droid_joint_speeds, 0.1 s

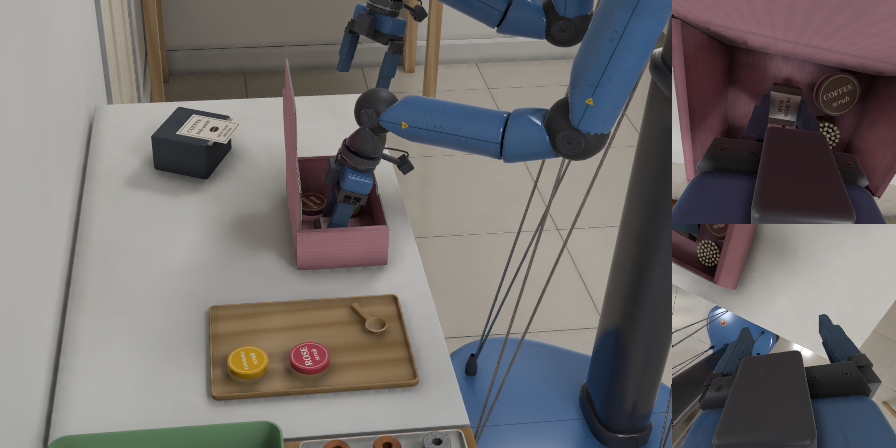R joints 21 -12 123 18 -99 -53, 397 -268 157, 29 21 -93, 59 -81 0, 94. L joints -30 6 82 -9 -73 32, 484 20 30, 31 0 -95, 0 -100 0, 39. Torso joints 785. Base. Camera 665 1464 1072, -10 -81 -58, -99 12 2

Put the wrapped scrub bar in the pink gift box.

[0.00, 0.00, 0.00, 0.00, 0.00, 0.00, 0.00, 0.00, 0.00, 0.00, 0.00, 0.00, 0.00, 0.44, 0.000, 0.000, 0.000, 0.00]
